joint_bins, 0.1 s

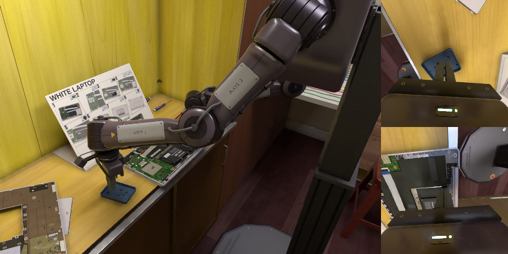R joints 7 -8 -36 69 9 -79 119, 413 32 787, 0 1 -100, -100 2 0, 1. L joints 24 27 -5 50 -61 -59 -61, 506 387 801, 0 0 -100, 93 -36 0, 4. Torso joints 871. Base. Camera -65 881 1501, 42 -73 -54, -85 -52 5

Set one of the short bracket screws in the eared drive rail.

128 128 128 128 128 128 128 0 125 128 129 134 125 127 131 15 128 128 128 128
